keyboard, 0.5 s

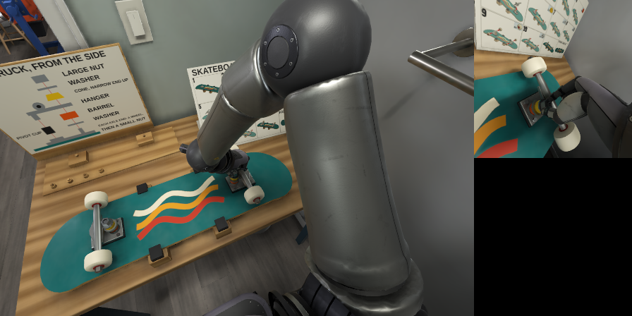R -7 514 352, 0 100 0, 71 -1 70, 5, tips 11 27 104, 14 50 105, 6 38 53, -8 36 47. Base. Head -25 52. Camera 637, 0 79 62, 100 0 0

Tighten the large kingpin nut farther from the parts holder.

> d1 f1 e4 x5 thumb 1 0 0
